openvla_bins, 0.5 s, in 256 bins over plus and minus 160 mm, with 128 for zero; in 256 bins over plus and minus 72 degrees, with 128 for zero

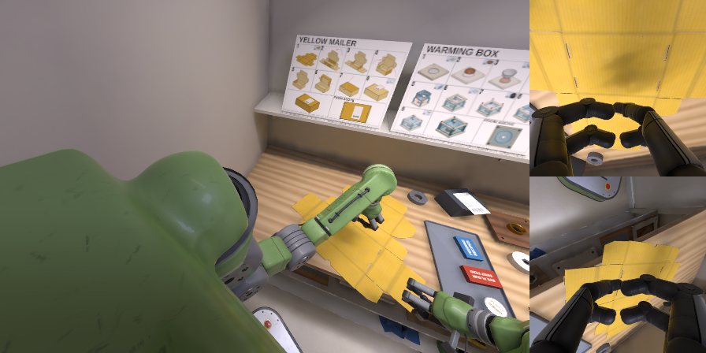R 419 353 518, -24 25 94, -72 -69 0, 0, tips 0 0 147, 18 11 108, -18 11 108, -18 -11 108. L 372 168 694, 19 63 75, -63 -51 59, 0, tips 1 0 147, 18 -11 108, -18 -11 108, -18 11 108. Base. Head 54 46. Camera 742, 0 -69 -73

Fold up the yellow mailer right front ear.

128 146 148 128 127 127 0 128 128 128 128 128 128 128 128 128 128 128 128 127 146 148 128 128 128 0 128 128 128 128 128 128 128 128 128 128 128 128 128 130 128 128 128
